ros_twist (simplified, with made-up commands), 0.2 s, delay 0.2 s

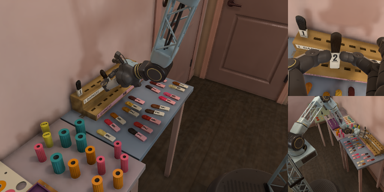R 868 -70 941, 81 -32 -50, -26 -95 18, 15, tips 0 -21 158, 30 96 176, 0 17 160, -30 95 176. Camera 582 703 1464, 13 -79 -60, -98 -19 5

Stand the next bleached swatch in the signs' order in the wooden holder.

twist: {linear: {x: 0.120, y: 0.053, z: -0.005}, angular: {x: -0.10, y: -0.69, z: 0.00}}
gripper: {position: 0.000}
thumb: {thumb_x: 0.000, thumb_y: 0.000, thumb_z: 0.000}
index: {index_x: 0.000, index_y: 0.000, index_z: 0.000}
middle: {middle_x: 0.000, middle_y: 0.000, middle_z: 0.000}
ring: {ring_x: 0.000, ring_y: 0.000, ring_z: 0.000}
